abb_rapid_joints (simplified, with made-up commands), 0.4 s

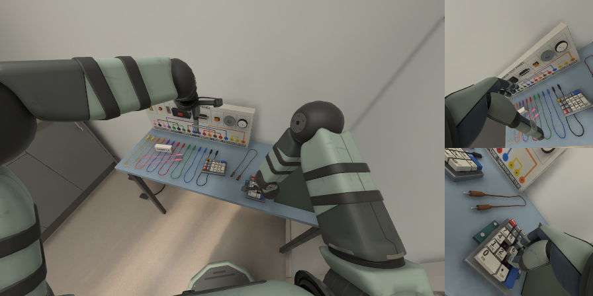R joints 118 4 12 123 33 36 35, 450 -233 35, 0 0 -100, 91 -42 0, 7, tips 13 26 105, 13 53 106, 5 37 58, -8 35 51. L joints 147 -1 43 84 44 -24 -3, 571 26 361, 0 0 -100, -100 0 0, 81, tips 13 10 103, 18 -89 104, 3 -89 105, -11 -90 102. Torso joints 771. Base. Camera 134 -11 684, 67 -9 -73, -13 -99 0
T_ROB_R: MoveAbsJ [118.3,4.0,12.1,122.6,32.8,35.6,35.4], v10, fine, tool0;
T_ROB_R: g_MoveTo 6.5;
T_ROB_R: Set_thumb [13.4,25.9,104.7];
T_ROB_R: Set_index [13.1,53.1,106.0];
T_ROB_R: Set_middle [5.2,36.9,57.8];
T_ROB_R: Set_ring [-8.1,34.9,50.6];
T_ROB_L: MoveAbsJ [147.3,-1.1,43.0,84.5,44.2,-24.2,-2.9], v10, fine, tool0;
T_ROB_L: g_MoveTo 80.6;
T_ROB_L: Set_thumb [12.6,10.3,103.3];
T_ROB_L: Set_index [17.8,-89.0,104.3];
T_ROB_L: Set_middle [3.4,-89.5,105.3];
T_ROB_L: Set_ring [-10.6,-90.1,102.1];
Set_torso [770.8];
Set_base [0.0,0.0,0.0];

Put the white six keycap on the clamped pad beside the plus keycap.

T_ROB_R: MoveAbsJ [119.0,3.9,12.3,122.9,32.9,35.2,35.5], v10, fine, tool0;
T_ROB_R: g_MoveTo 15.3;
T_ROB_R: Set_thumb [12.8,18.7,103.8];
T_ROB_R: Set_index [12.2,60.2,105.0];
T_ROB_R: Set_middle [5.2,36.8,58.2];
T_ROB_R: Set_ring [-8.1,34.4,51.3];
